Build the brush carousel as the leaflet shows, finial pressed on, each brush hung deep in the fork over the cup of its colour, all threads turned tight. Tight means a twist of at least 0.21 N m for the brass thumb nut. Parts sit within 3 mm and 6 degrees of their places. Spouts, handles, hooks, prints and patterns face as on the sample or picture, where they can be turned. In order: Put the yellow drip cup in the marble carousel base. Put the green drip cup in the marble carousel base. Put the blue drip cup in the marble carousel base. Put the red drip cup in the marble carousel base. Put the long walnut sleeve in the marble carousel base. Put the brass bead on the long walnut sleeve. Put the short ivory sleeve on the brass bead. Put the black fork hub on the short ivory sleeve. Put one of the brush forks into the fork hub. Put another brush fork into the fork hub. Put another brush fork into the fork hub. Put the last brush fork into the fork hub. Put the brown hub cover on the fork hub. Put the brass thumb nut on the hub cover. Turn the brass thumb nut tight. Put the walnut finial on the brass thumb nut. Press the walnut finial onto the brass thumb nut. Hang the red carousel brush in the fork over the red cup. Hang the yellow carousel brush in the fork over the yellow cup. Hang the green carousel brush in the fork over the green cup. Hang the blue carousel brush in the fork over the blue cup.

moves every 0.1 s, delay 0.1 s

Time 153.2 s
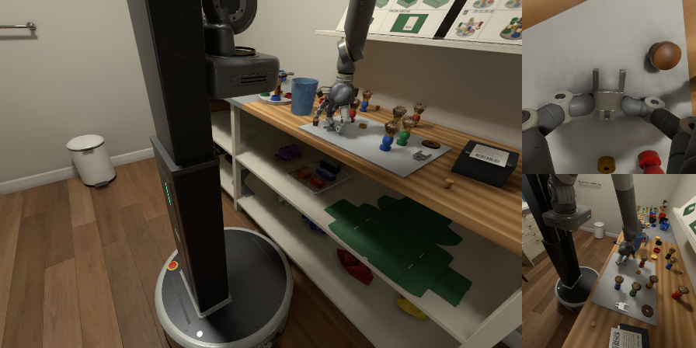C534 R577592475500600500479500598028t500472658i530609668m500523660r470614666e558436431

R500469500t500504498i500496502m500494498r500496502e487482483
R500455500t500505498i500494503r500493504e479474479
R499446502i500492504m500493497r500492505
R497442505500501501500t500506498i500493504m500492497r500492505
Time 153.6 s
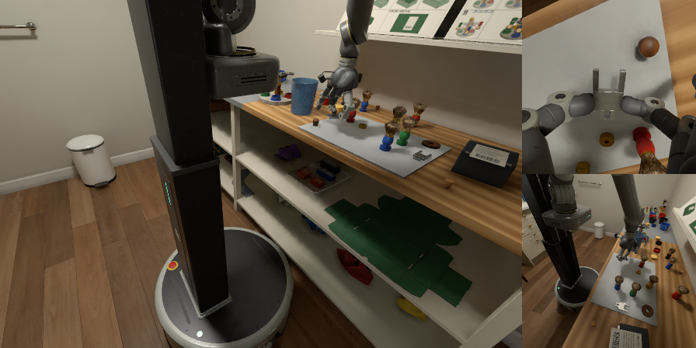C534 R577574475500600500479500598028t500472658i530603672m500523660r470608669e549425423

R491445516501502502500i500494503r500492505
R484453529501503502500i500495503r500492504
R477467542501504503500
R472480550502505504500i500497502r500495502
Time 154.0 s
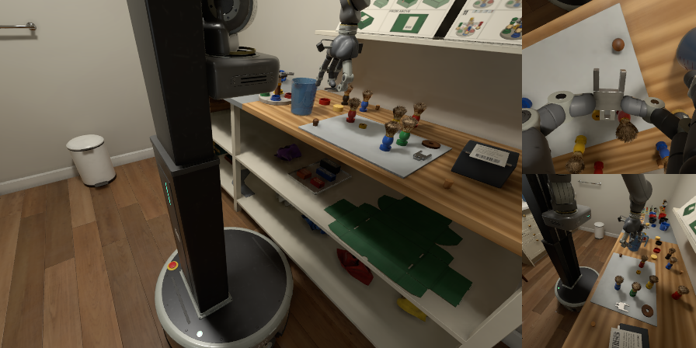C534 R570553487498600502483498599027t500473658i530597675m500524660r470598675e537416423

R471487553503506504500
R471488553503506504500
R470489553503505504500e505507521
R470489553503505504500e505508522
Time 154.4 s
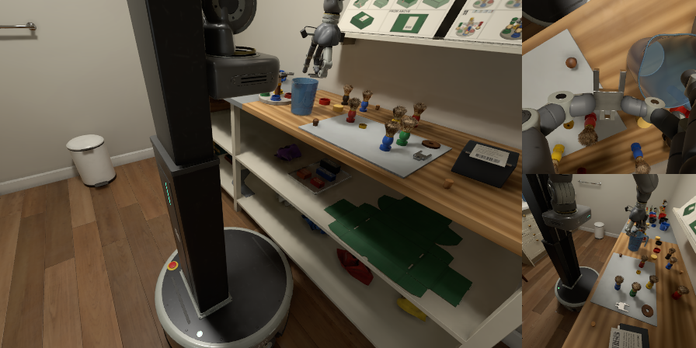C534 R556548510493600506492494599027t500473658i530595676m500524660r470596676e537418432

R470489553503506504500e503507525
R470489553503506504500e503508527
R470489553502505504500e502509528
R471489553502505504500e501510529
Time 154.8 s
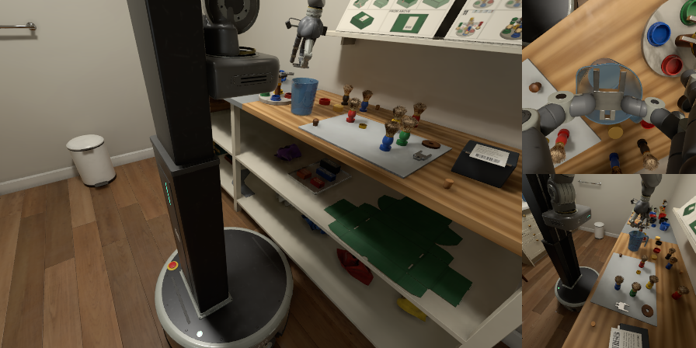C534 R543543533487599509501491600027t500473658i530595676m500524660r470596676e538421445

R470488553503505504500e499511529
R470488552503505504500e498512529
R470489552503506504500e497513531
R471489552503506504500e495514532
